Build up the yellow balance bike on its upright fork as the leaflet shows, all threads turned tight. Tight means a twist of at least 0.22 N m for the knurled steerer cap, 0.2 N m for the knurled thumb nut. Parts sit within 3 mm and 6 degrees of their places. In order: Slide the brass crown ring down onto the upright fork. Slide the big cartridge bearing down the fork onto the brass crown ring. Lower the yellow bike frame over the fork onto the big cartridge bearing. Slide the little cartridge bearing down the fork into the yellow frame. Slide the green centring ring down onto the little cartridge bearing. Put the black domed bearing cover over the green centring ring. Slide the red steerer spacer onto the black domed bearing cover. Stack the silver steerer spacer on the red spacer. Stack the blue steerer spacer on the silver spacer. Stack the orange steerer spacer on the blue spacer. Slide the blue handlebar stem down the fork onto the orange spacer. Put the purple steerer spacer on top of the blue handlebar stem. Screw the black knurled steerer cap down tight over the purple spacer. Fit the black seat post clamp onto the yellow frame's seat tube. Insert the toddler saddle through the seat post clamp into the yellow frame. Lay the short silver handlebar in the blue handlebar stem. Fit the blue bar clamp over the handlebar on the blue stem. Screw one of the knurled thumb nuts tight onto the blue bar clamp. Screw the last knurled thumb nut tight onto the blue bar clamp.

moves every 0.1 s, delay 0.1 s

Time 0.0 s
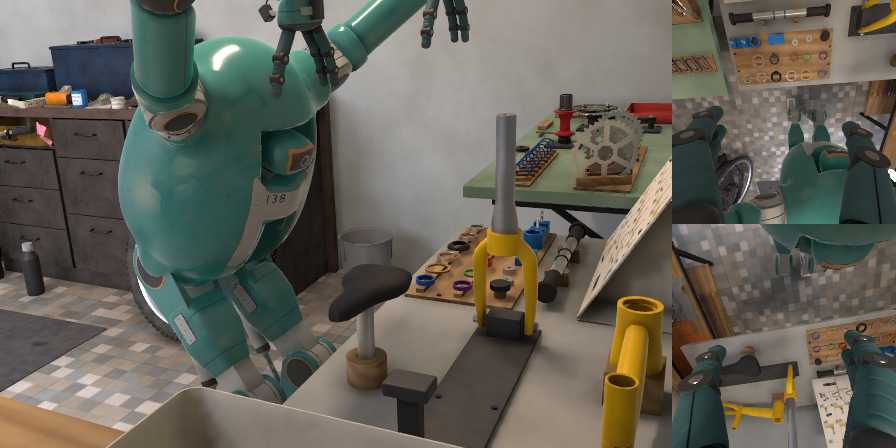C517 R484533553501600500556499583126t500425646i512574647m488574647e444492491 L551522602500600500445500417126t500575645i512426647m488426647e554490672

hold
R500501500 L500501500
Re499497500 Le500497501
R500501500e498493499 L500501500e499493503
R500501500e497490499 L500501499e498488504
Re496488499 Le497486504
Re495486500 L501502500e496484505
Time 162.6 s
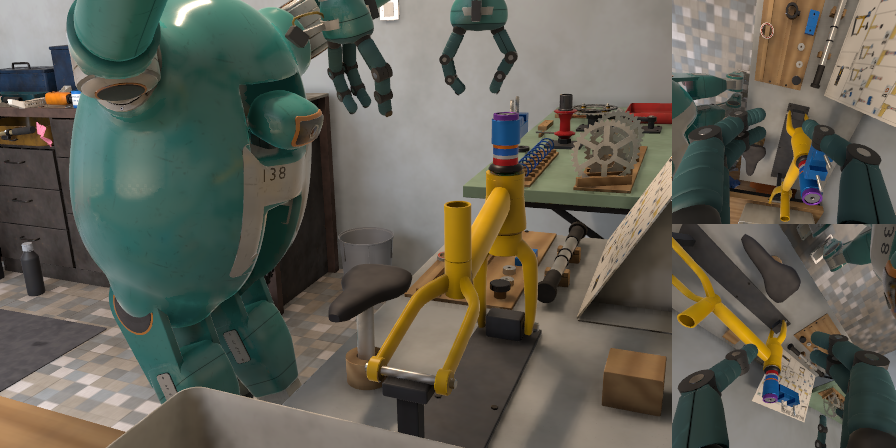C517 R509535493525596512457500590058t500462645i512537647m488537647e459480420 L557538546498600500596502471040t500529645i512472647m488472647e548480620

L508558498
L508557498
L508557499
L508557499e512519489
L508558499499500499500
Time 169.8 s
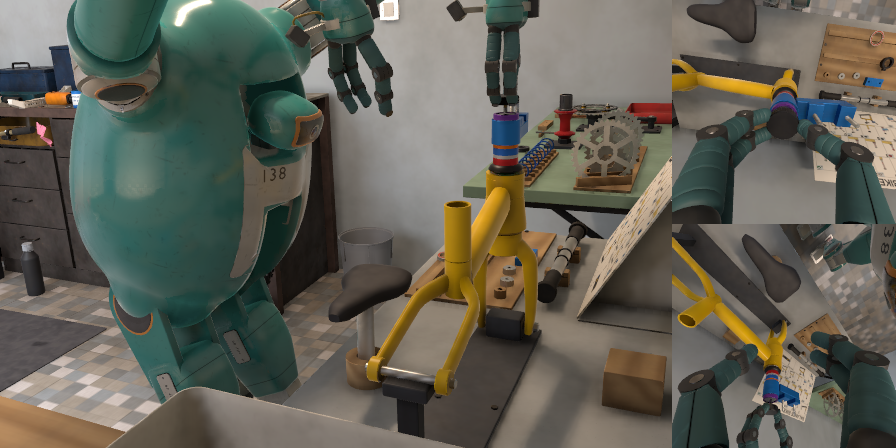C517 R509534493525596512457500590058t500462645i512537647m488537647e459480420 L559537505500600497538502592026t500522645i512479646m488480646e551473580

L500506500
L500505500t500484494i500513496m500512496
Lt500483494i500514496
Lt500485495i500513496m500511496
Lt500483494i500514496m500512496
L499500500500502500500t500482493i500516495m500514495
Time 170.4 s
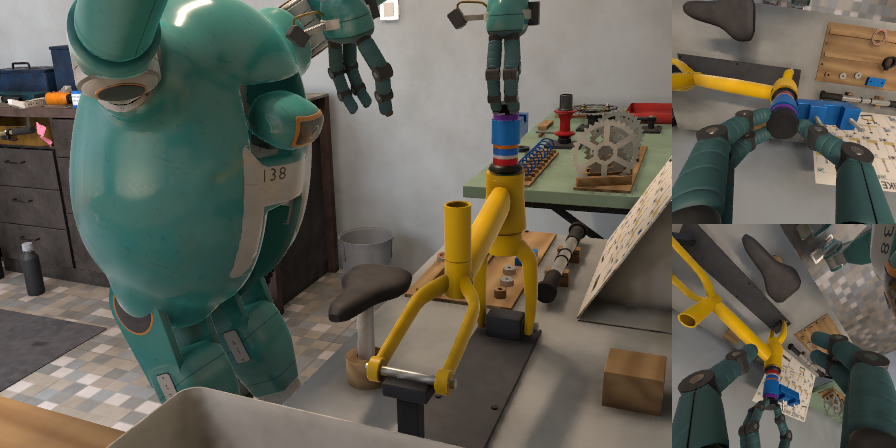C517 R509534493525596512457500590058t500462645i512537647m488537647e459480420 L559540505500600497538502592026t500522645i512478647m488479646e552474580

L500500500501513500500
L500500499502528501500
L500500499502543500500
L500500499500553500500e503506498
L499500499500557500500t500484494i500513495m500511496
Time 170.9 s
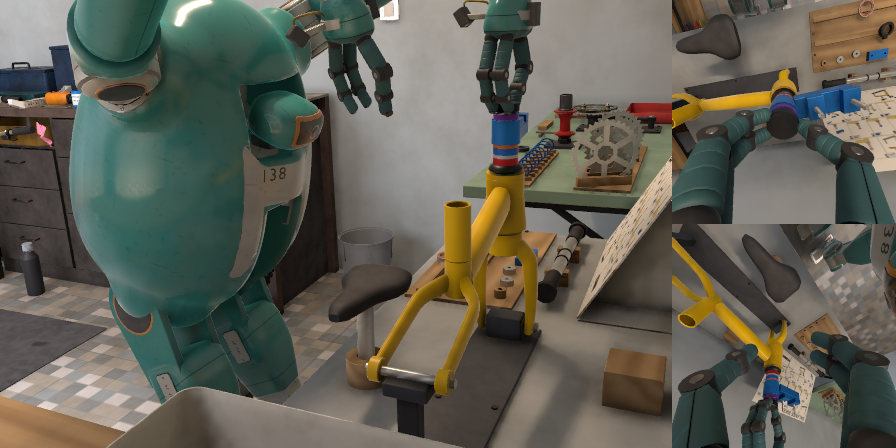C517 R509535493525596512457500590058t500462645i512537647m488537647e459480420 L559540504499600500564501577026t500522645i512479647m488480646e553476579

L499500499499558499500t500486495i500512496m500510497
L499500499499559500500
L499500499500559500500t500484494i500513496m500511497
L499500499500559499500t500487496i500511497m500508498
L499500499499559500500
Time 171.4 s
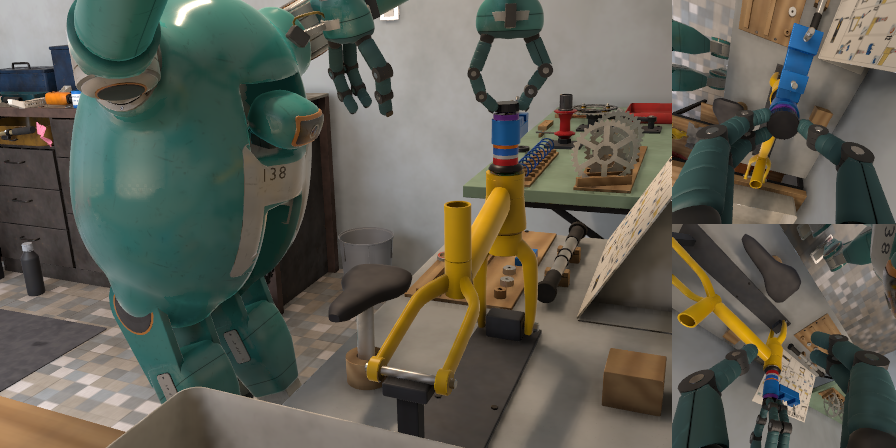C517 R509535493525596512457500590058t500462645i512537647m488537647e459480420 L559540504499600500595501470027t500523645i512479646m488480646e556481578

L499500500499559500500t500485495i500512496m500510497e504508501
L499500500499559500500t500484494i500513496m500511496
L498500500499558499500t500483493i500514495m500512496
L498500500499559499500t500481493i500515495m500513496
L499500500500559500500e502507500
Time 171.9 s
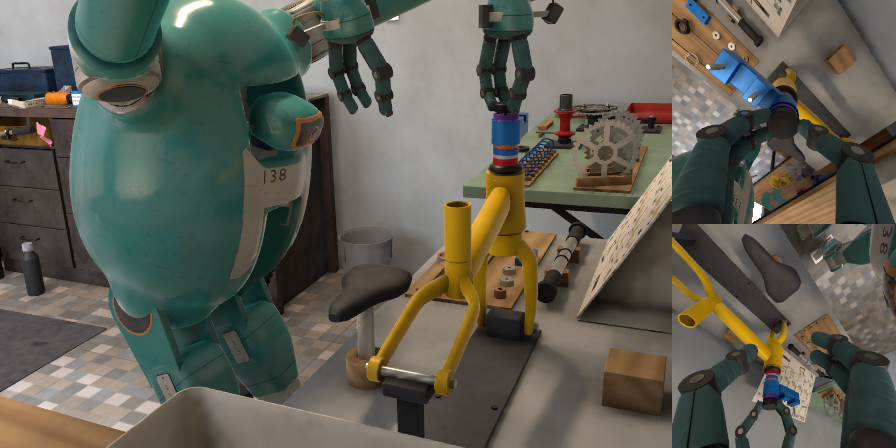C517 R509534493525596512457500590058t500462645i512537647m488537647e459480419 L559540504500600500515500401026t500523645i512479646m488480646e558487579

L499500500500559500500
L499500501499559500500
L499500501499558500500
L499500501499559500500e502506500
L499500501500559500500
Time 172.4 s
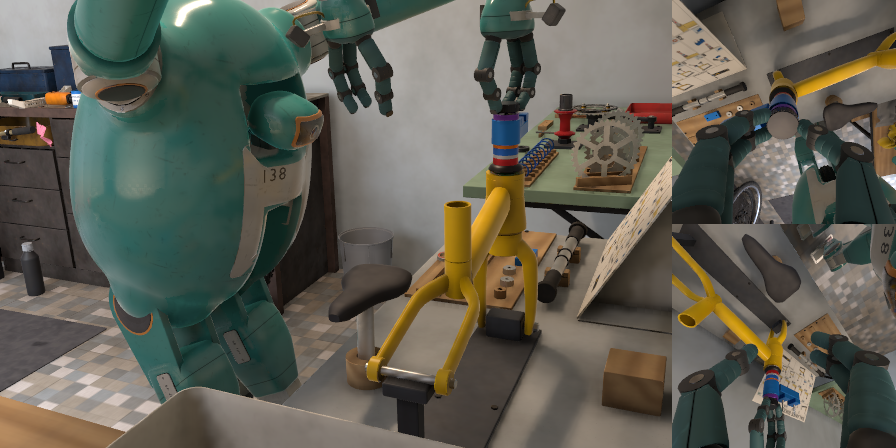C517 R509535493525596512457500590058t500462645i512537647m488537647e459480420 L559540504500600500418500442026t500522645i512479646m488480646e560492578

L500500501500560500500
L500500501499559500500
L500500501499558500500
L500500501500558500500t500488496i500510497m500509497e501505499
L501500500500559500500t500496499i500504499m500503499
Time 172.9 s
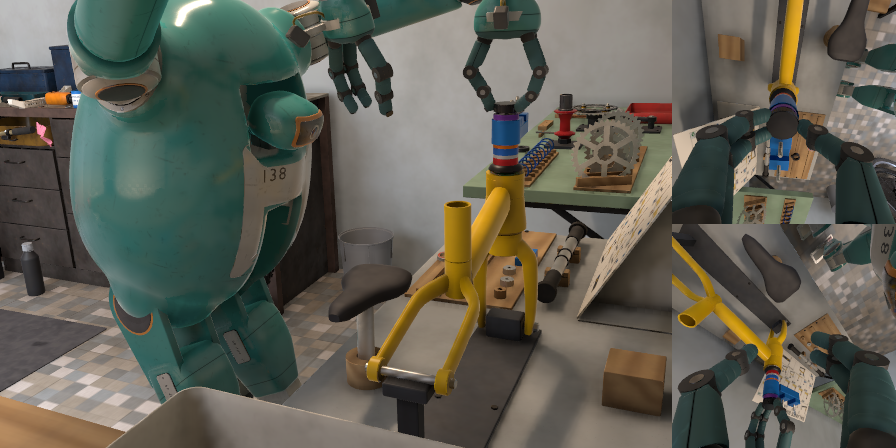C517 R509534493525596512457500590058t500462645i512537647m488537647e459480420 L559540505500600499412500547026t500522645i512478646m488480646e561496578

L501500500500555500500t500501500i500499500m500499500
L500500500500534500500t500502500i500498500m500498500
L500500500500513500500t500503500i500497500m500497500
Lt500503500i500497500m500497500
hold
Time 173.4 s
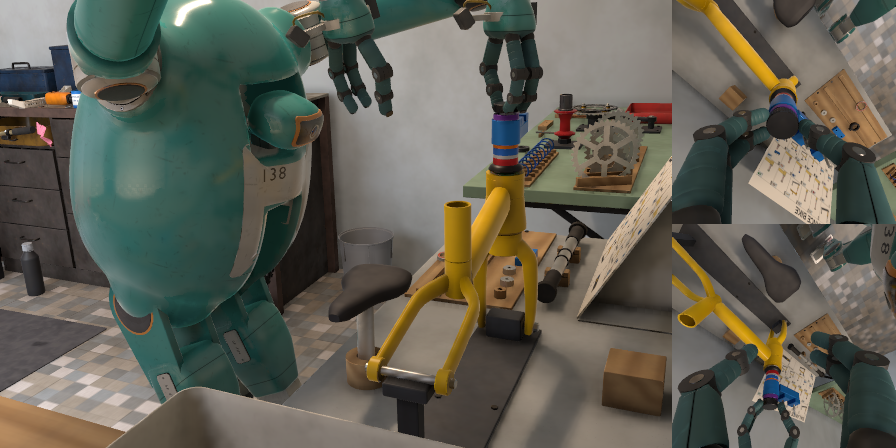C517 R509535493525596512457500590058t500462645i512537647m488537647e459480420 L559540505500600500468500595031t500525645i512476647m488477646e561498578

L500500500500497500500m500498500
L499497500500486500500
L499494500500473500500m500499500
L499495500501460500500t500501500m500499500e498490500
L500497499501450501500e498490500
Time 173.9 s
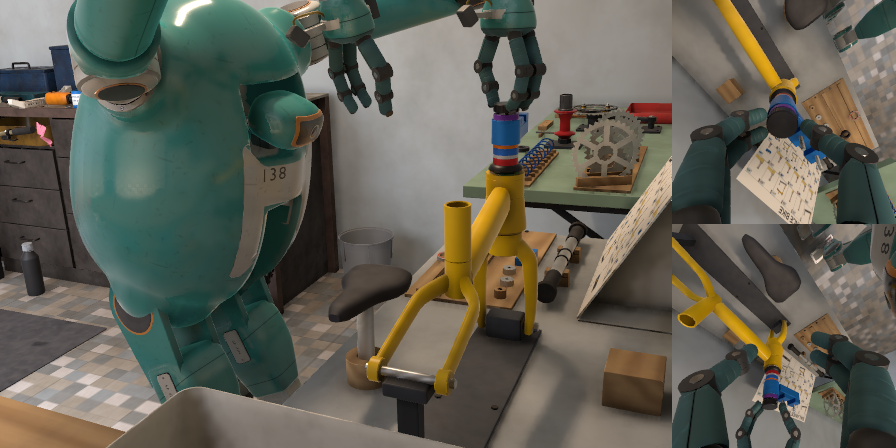C517 R509534493525596512457500590058t500462645i512537647m488537647e459480420 L559539505500600500449500586036t500527645i512474647m488474646e561497578

L500498499500446501500
L500498499500445500500
L499499500501445500500
L499500500501445500500
L500500499500445500500e497491501
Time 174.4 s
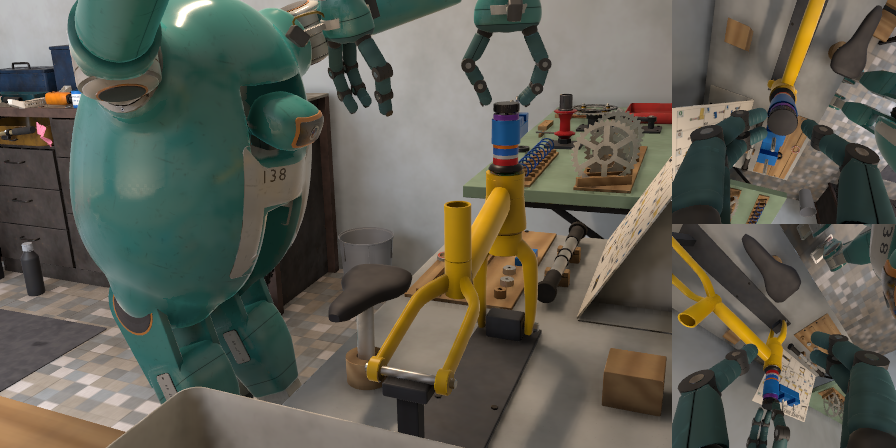C517 R509534493525596512457500590058t500462645i512537647m488537647e459480420 L558538504499600500400499505037t500528645i512473647m488474646e560493578

L501500499500444500500
L500500499500444500500
L500501500501445500500
L501500500501445500500
L501500500500445500500e497491501
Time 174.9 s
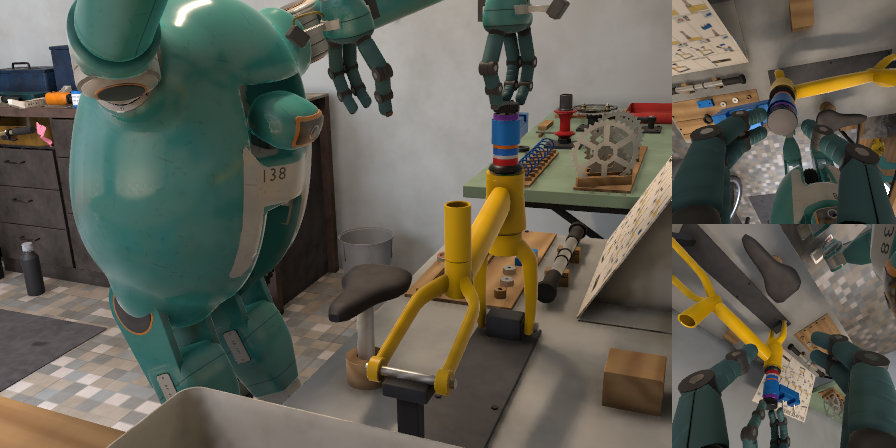C517 R509535493525596512457500590058t500462645i512537647m488537647e459480420 L559538504500600500446500416037t500528645i512473647m488474646e559489578

L500500500500444500500
L500499500500445500500
L501500500500445501500
L501500500500445501500e495488500
L501500501501445500500
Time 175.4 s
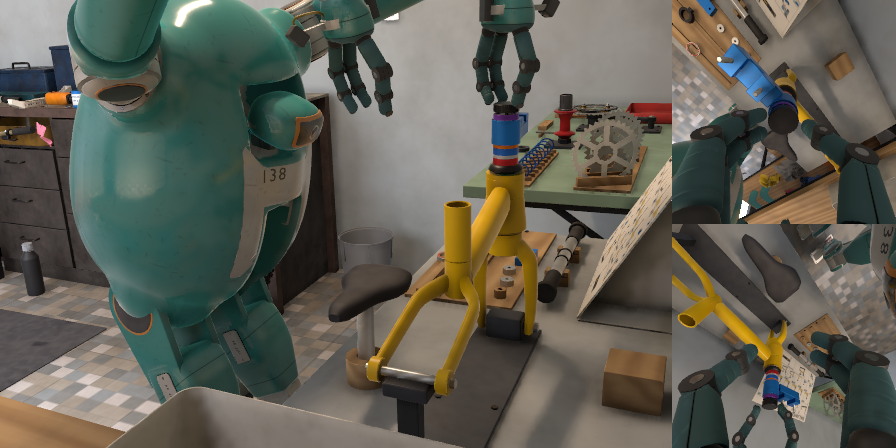C517 R509534493525596512457500590058t500462645i512537647m488537647e459480420 L559538504499600500546500411037t500528645i512473647m488474646e557484579

L500499500501444500500
L500501500501444500500
L500501500501445500500
L500500501500445500500
L500501501500445500500
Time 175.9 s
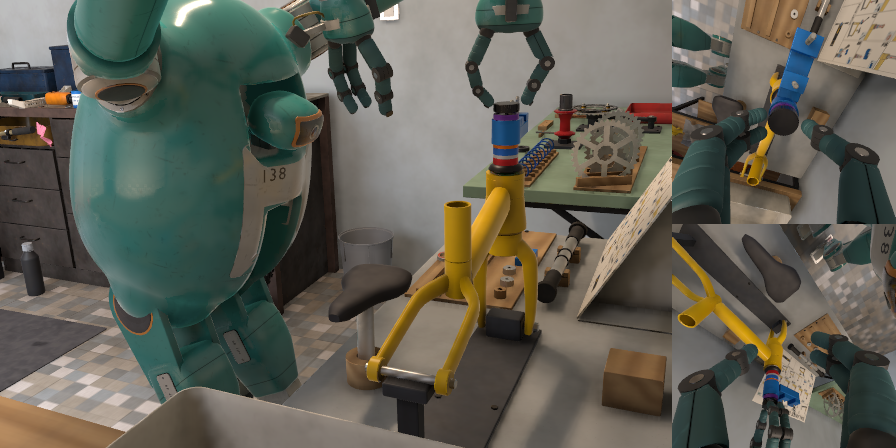C517 R509535493525596512457500590058t500462645i512537647m488537647e459480420 L559538504500600500600500495037t500528645i512473647m488474646e554479579

L499501501500445500500
L499501500501446500500t500496500i500505500m500504500e493488500
L500501501501446501500t500489500m500510500
L500501500500449501500t500490500i500506500
L500502500500468500500t500495500i500506500m500505500
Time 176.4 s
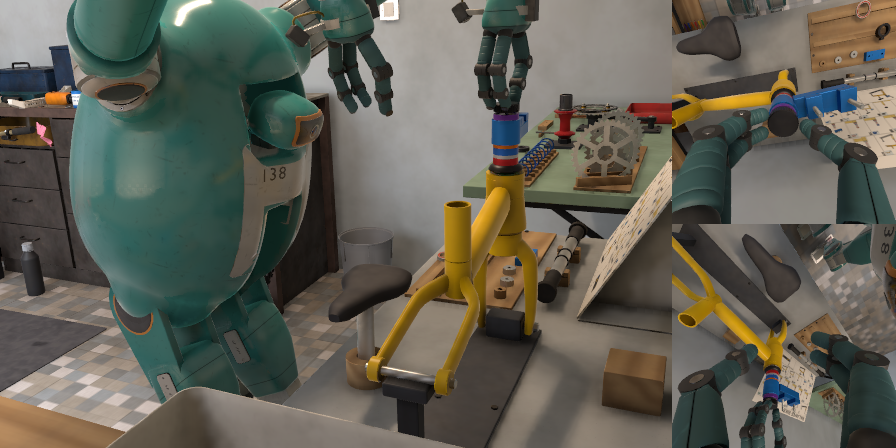C517 R509534493525596512457500590058t500462645i512537647m488537647e459480420 L559538505500600500564500577034t500526645i512475647m488475646e551473579

L499501500500488500500t500498499i500501499m500502499
Lt500493497i500504498m500506498
Lt500487495i500508497m500510497
L500501500500503500500t500483494i500511497m500512496
L500501500500514500500t500485495i500509497
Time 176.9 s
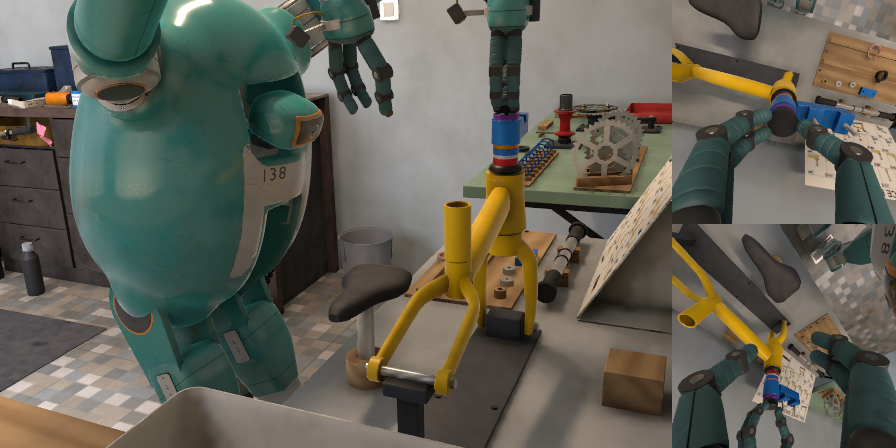C517 R509535493525596512457500590058t500462645i512537647m488537647e459480420 L559538505499600500529500596026t500522645i512479646m488478647e551472579

L500501500500527500500t500490497i500505499m500508498
L500501500500540500500t500494499i500502500m500505499
L500502499500551500500
L500502499499556500500e505509501
L500502499499557500500
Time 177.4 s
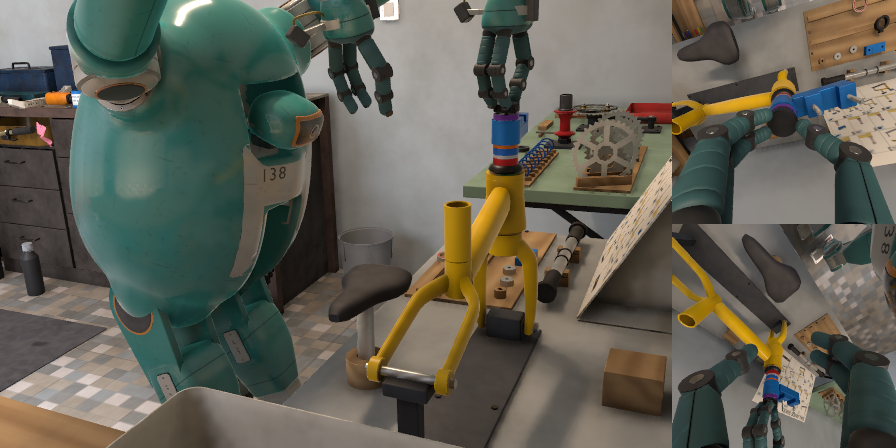C517 R509534493525596512457500590058t500462645i512537647m488537647e459480420 L559538505500600500576500565026t500522646i512479646m488479647e553475579

L500502499500557500500
L500502499500556500500
L499502499499557500500
L499502499499557500500
L499502499500557500500e504509499
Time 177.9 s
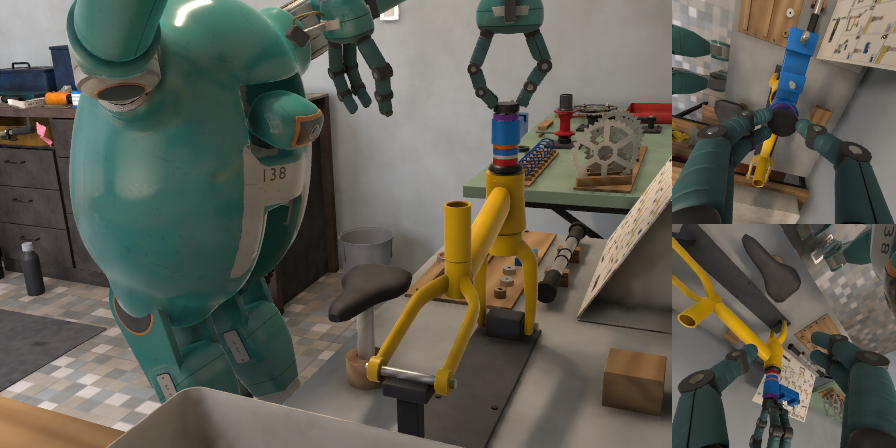C517 R509534493525596512457500590058t500462645i512537647m488537647e459480420 L559538504499600500595500468026t500522646i512479647m488479647e555481579

L499502499500557500500
L499502499499557500500
L498502500499556500500
L498502500500557500500e503508499
L498502500500557500500
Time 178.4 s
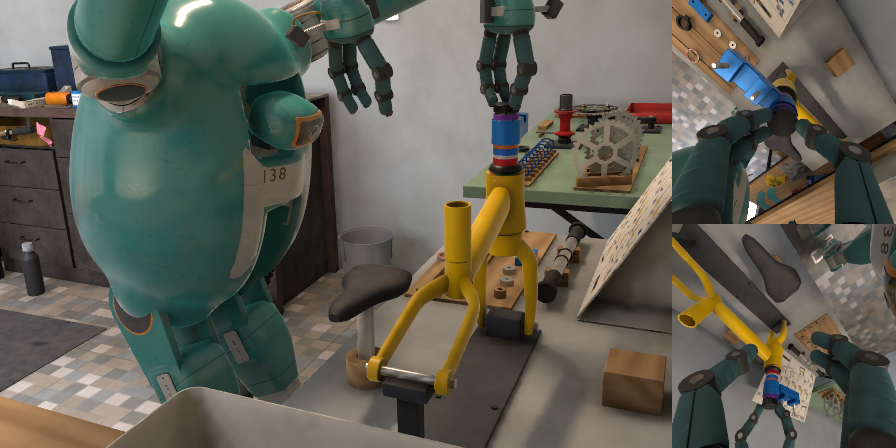C517 R509534493525596512457500590058t500462645i512537647m488537647e459480420 L559538504499600500530500405026t500521646i512479647m488479647e558486579

L499502500500557500500
L499502501500557500500
L499502501499557500500e502506501
L499502501499556500500
L499502501500557500500
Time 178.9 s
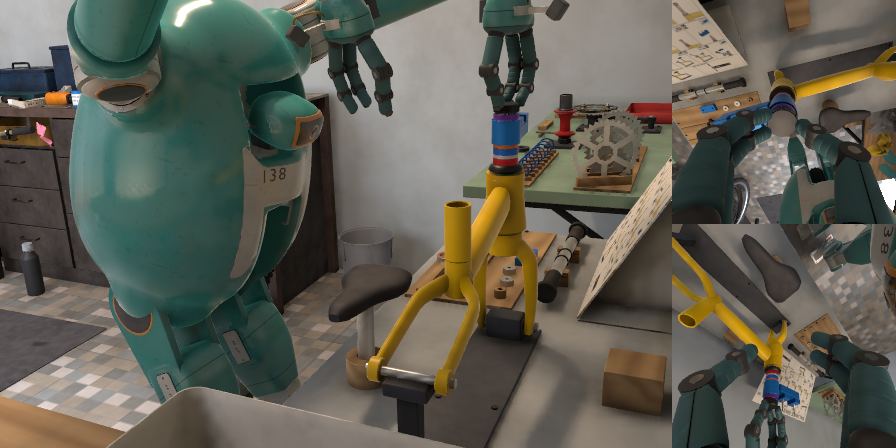C517 R509534493525596512457500590058t500462645i512537647m488537647e459480420 L559538504500600500425500434026t500521646i512479647m488479647e559490578

L499502501500557500500
L500502501500557500500
L500502501500557500500
L500502501500556500500e502506500
L501502501499556500500t500496498m500505498
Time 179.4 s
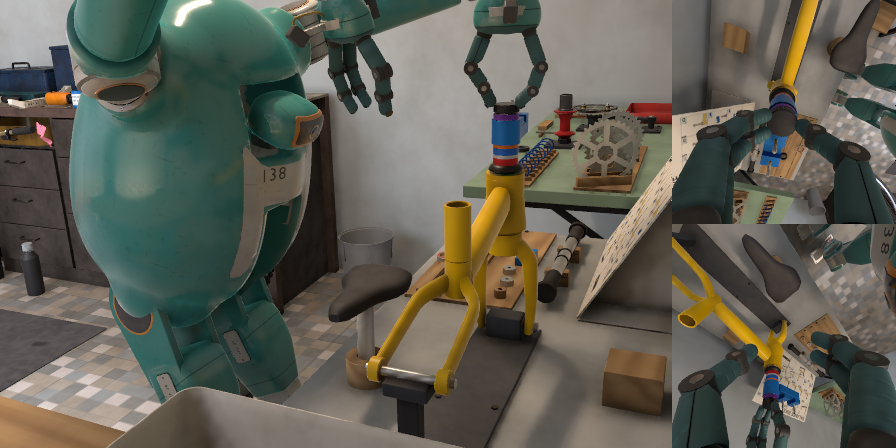C517 R509534493525596512457500590058t500462645i512537647m488537647e459480420 L558538504499600500405500532025t500521646i512479647m488478647e560494578

L501502501499557500500t500499500i500501500m500502500
L501502501500553500500t500501500i500499500m500499500
L500502500500533500500t500502500i500498500m500497500
L500502500500513500500t500503500i500496500m500496500
Lt500504500i500495500m500495500
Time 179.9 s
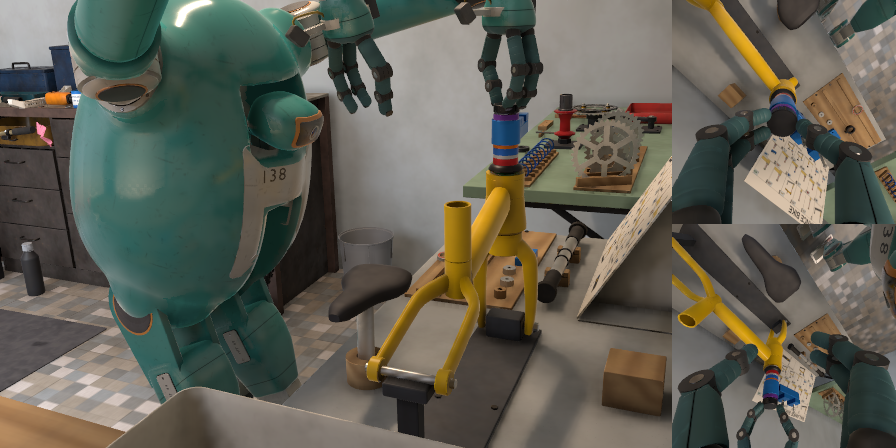C517 R509534493525596512457500590058t500462645i512537647m488537647e459480420 L559538505499600500465500594028t500522646i512478647m488477647e561497577

Lt500506500i500495500m500495500
L501500500500498500500t500504500i500498500m500498500
L500499500500487500500
L500499500500474500500m500501500
L500499500500460500500t500499500e498492501
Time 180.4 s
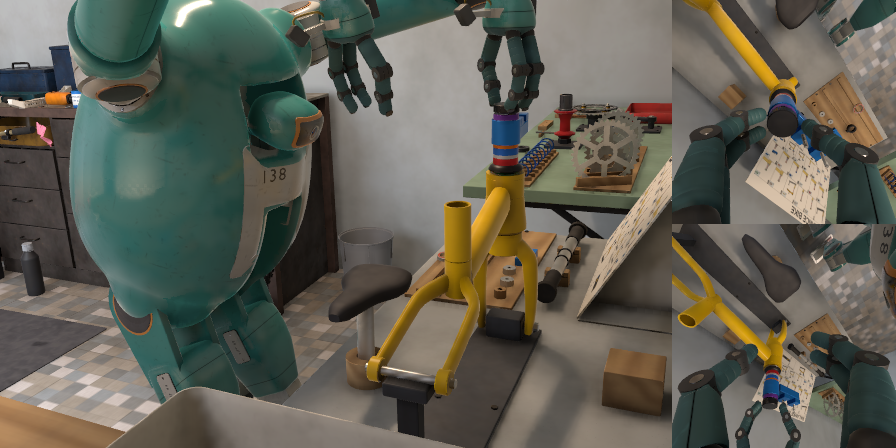C517 R509534493525596512457500590058t500462645i512537647m488537647e459480420 L559539505499600500460500592039t500528646i512473647m488472647e561497577

L500500500501450500500
L499499499501445500500
L499499499500445500500
L500499499500445500500
L500500500500445500500e497490501
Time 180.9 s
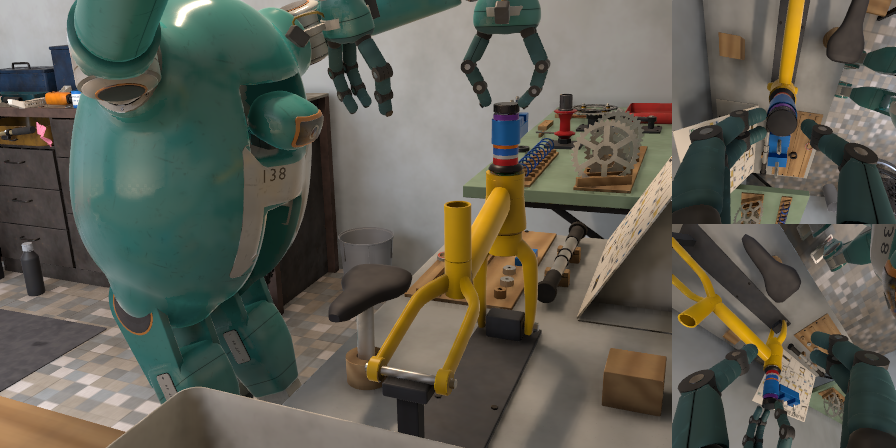C517 R509534493525596512457500590058t500462645i512537647m488537647e459480420 L558538504500600500403500525038t500528646i512473647m488473647e560494578

L500500500500446501500
L500500499500445501500
L501501499501444500500
L501500499501445500500
L500500500500445500500
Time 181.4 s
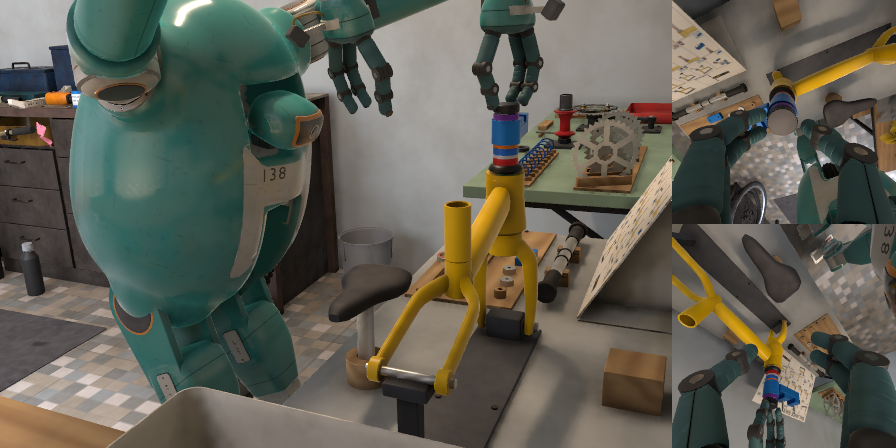C517 R509535493525596512457500590058t500462645i512537647m488537647e459480420 L559538504500600500430500429038t500528646i512473647m488473647e559489578

L500500500500444500500e497490501
L501500500501445500500
L501500500501445500500
L500499500500445500500
L500500501500445501500
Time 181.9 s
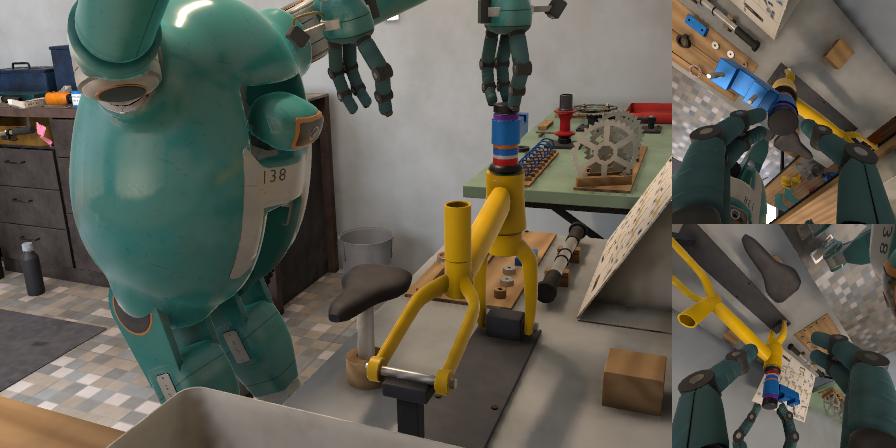C517 R509534493525596512457500590058t500462645i512537647m488537647e459480420 L559538504500600500526500403038t500528646i512473647m488473647e557485578

L501500501500445500500e495489501
L501500500501445500500
L500500500501445500500
L500502500500445501500
L500500501500445500500
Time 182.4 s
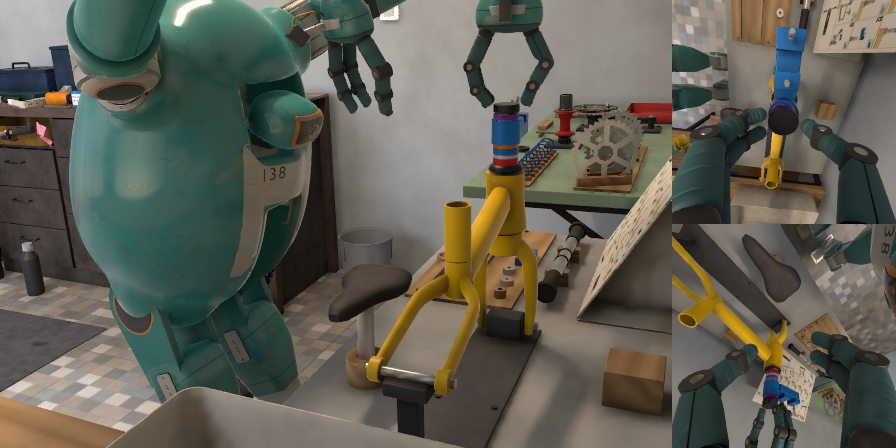C517 R509534493525596512457500590058t500462645i512537647m488537647e459480420 L559538504500600500596500474038t500528646i512473647m488473647e555480579

L500500501501444500500e494488500
L499501501501444500500
L499501500500444500500t500495500i500505500m500505500
L499501500500445500500t500494500i500511500m500511500
L500502501500449501500t500494500i500506500m500506500
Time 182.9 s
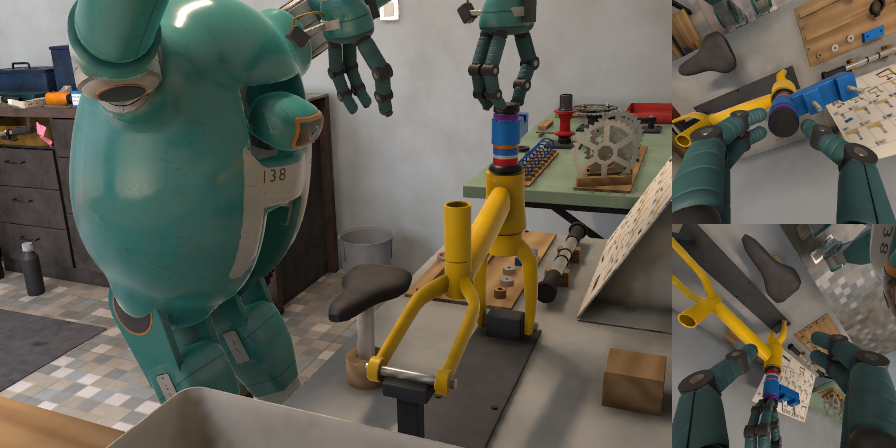C517 R509534493525596512457500590058t500462645i512537647m488537647e459480420 L559538504500600500571500570036t500527646i512474647m488474647e552475579

L500501500500469501500t500499500i500506500m500506500
L500501500501488500500t500494498i500502499m500504498
Lt500489496i500507497m500508497
L500501501t500484494i500510496m500511496
L500501501500503500500t500484494i500511496m500512496
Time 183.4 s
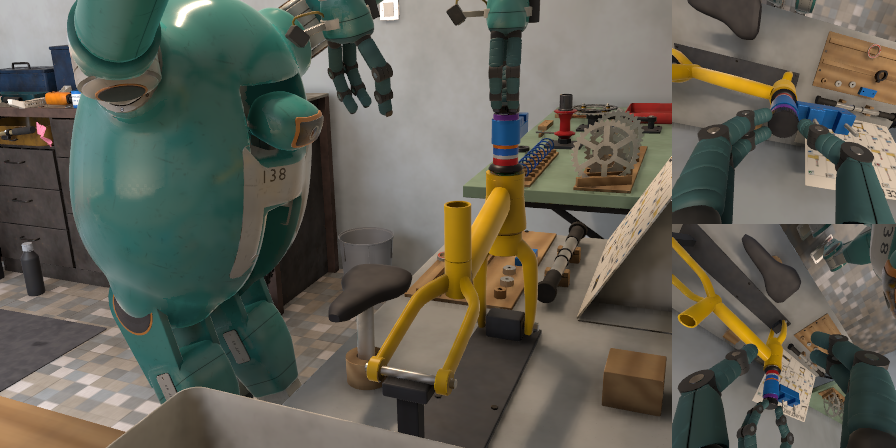C517 R509534493525596512457500590058t500462645i512537647m488537647e459480420 L559539504500600500529500596028t500524646i512479647m488478647e551472578

L500500500500513500500
L500500500499526500500
L500501500499540500500e503505503
L500500500500550500500
L500500499500554500500
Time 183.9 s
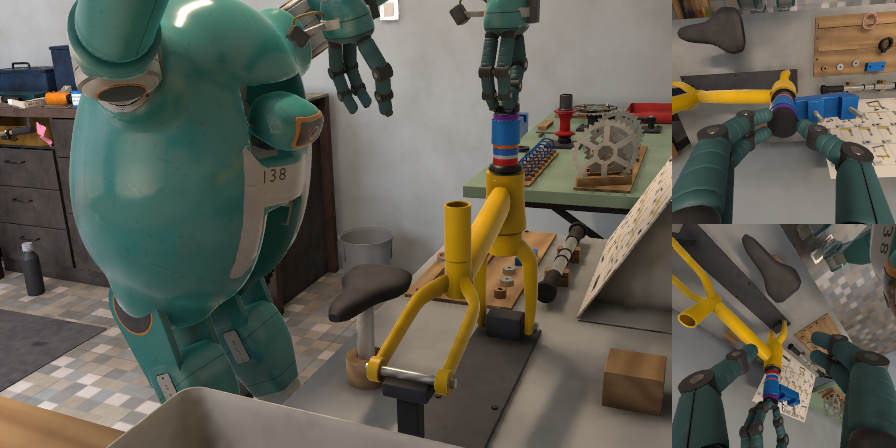C517 R509534493525596512457500590058t500462645i512537647m488537647e459480420 L559539505500600500562501578026t500522645i512479646m488479647e552474579

L500501499499556500500
L500500499499556500500
L500500499500556500500
L500501499500555500500e504509499
L499500499499555500500
